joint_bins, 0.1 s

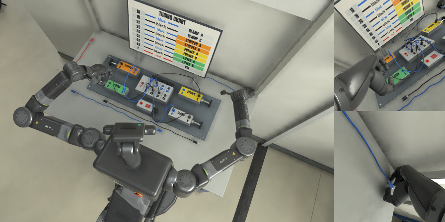R joints 83 38 -88 61 44 -57 29, 691 -384 819, 0 -42 -91, 100 0 1, 10, tips 17 29 106, 18 65 107, 6 43 74, -10 40 66, -21 39 60. L joints 102 99 -73 126 99 -72 23, 357 361 1026, -3 -18 -98, -99 17 0, 13, tips 18 -27 107, 18 -66 108, 7 -43 74, -10 -40 66, -22 -40 59. Torso joints 232. Base. Camera -38 -175 2094, 33 15 -93, 42 -91 0

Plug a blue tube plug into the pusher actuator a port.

128 128 128 128 128 128 128 15 128 128 128 128 127 128 128 128 128 128 128 128 128 128 128 128 128 128 128 128 128 128 33 128 128 128 128 128 128 128 128 128 128 128 128 128 128 128 128 128 128 128
